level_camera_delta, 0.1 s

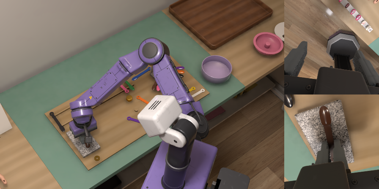R -161 1618 986, 0 100 0, 87 0 49, 12. L -394 1329 545, 0 100 0, 37 0 93, 94. Base. Camera 1655, 3 80 60, 100 -4 0

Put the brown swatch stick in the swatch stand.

R500500500500501500511 L500500500 B500500500
